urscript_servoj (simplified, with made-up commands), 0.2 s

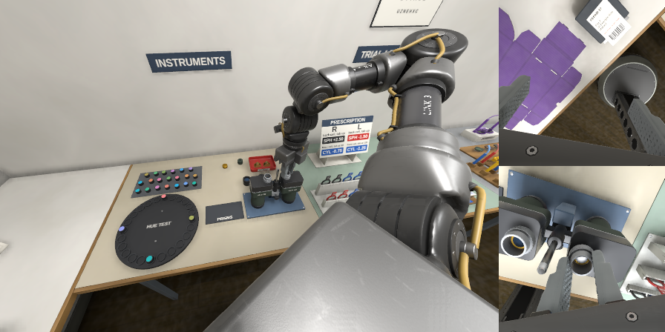R joints 140 65 -138 138 -75 12 155, 349 -413 1036, 0 0 -100, 2 -100 0, 24. L joints -3 142 2 102 -73 50 112, 372 529 1269, 0 0 -100, 0 -100 0, 110. Torso joints 763. Base. Head -39 44. Camera 114 -51 1463, 56 -45 -70, -63 -78 0
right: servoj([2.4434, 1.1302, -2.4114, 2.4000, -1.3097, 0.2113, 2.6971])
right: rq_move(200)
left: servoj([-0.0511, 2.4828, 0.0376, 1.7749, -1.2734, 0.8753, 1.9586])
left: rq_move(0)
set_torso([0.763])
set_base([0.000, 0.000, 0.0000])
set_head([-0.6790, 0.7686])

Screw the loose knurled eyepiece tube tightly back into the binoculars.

right: rq_move(165)
